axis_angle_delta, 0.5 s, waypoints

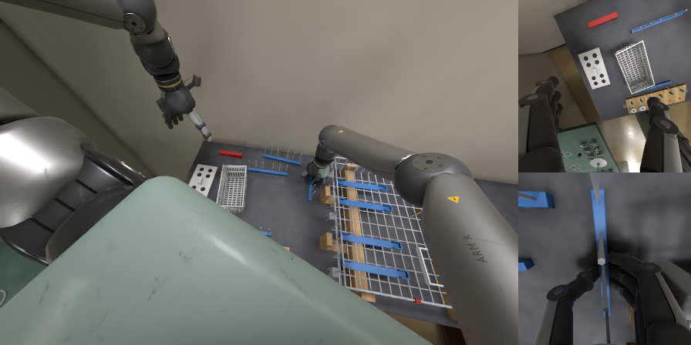R 579 45 19, 0 0 -100, 37 -93 0, 9, tips 0 -15 144, 23 12 146, 0 12 147, -23 12 147. L 343 443 336, 0 0 -100, 0 -100 0, 126, tips 0 76 145, 23 -74 147, 0 -74 147, -23 -74 147. Base. Camera 113 40 733, 45 28 -85, 54 -84 0

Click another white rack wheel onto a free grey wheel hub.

right position: 0.0 -0.1 0.8; rotation: 0.34 -0.91 -0.24 0.9; gripper: 0.0; thumb: 0.0 1.2 -0.4; index: 0.0 -0.5 -0.2; middle: 0.0 -0.7 -0.2; ring: 0.0 -0.6 -0.2
left position: 0.0 0.0 0.0; rotation: 0.67 -0.74 -0.03 0.1
base: 0.0 0.0 0.0
